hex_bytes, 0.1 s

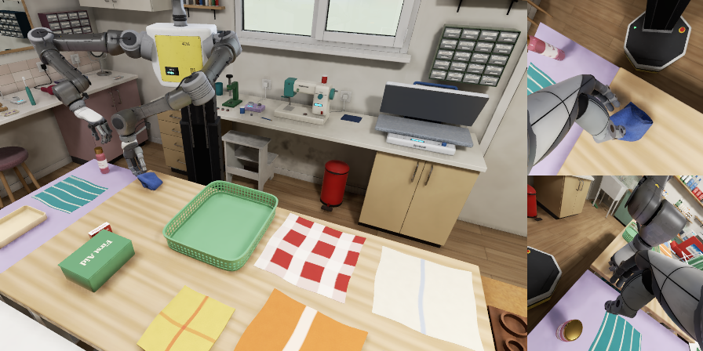R -715 626 1231, 1 100 0, 94 -1 -33, 37, tips 14 24 134, 25 77 135, 7 78 135, -11 78 131. L -519 733 1134, 44 76 -48, 52 -65 -56, 40, tips 14 -23 134, 25 -79 135, 7 -79 135, -11 -80 132. Base. Camera 1658, 1 55 83, 100 -2 0

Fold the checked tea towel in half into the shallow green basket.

800800800800800800A398008008008008008008008008008008008008048157DC840805804842800800800800800800800800800800800800800800800
